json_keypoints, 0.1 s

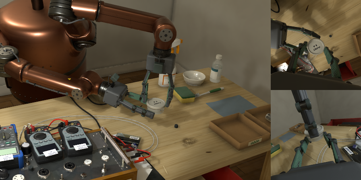R 413 618 888, 6 98 -21, 100 -7 0, 63. L 414 633 935, 0 0 -100, 0 100 0, 73. Camera 1719 836 1659, -86 -19 -47, -25 97 7
{"right": {"points": [405.1, 501.1, 912.7, 371.6, 620.9, 887.6, 454.1, 615.4, 887.5]}, "left": {"points": [413.8, 633.6, 1055.3, 413.9, 679.9, 935.2, 413.9, 586.7, 935.4]}}

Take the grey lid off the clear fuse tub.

{"right": {"points": [405.0, 501.2, 912.6, 376.0, 620.7, 887.6, 449.4, 615.9, 887.4]}, "left": {"points": [414.4, 634.3, 1061.6, 414.3, 675.9, 941.5, 414.3, 591.8, 941.8]}}
